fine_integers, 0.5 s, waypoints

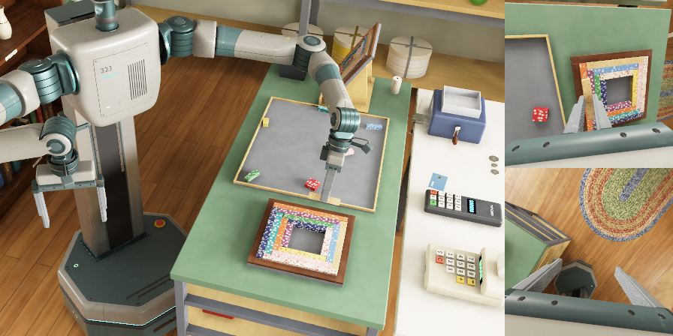R 491 -361 271, -1 0 -100, -47 -88 0, 128. L 690 354 100, 8 -23 -97, 61 -76 23, 18. Base. Camera 1557 -725 1341, -57 51 -64, 64 77 4
49133,-36079,27091,30461,-7537,-87,12800,68982,35398,10034,27351,9420,-29,1847,0,0,0

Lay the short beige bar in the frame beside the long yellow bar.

49132,-36117,27078,30476,-7541,-102,12800,75078,23045,8177,26800,8954,91,47,-3,0,-1
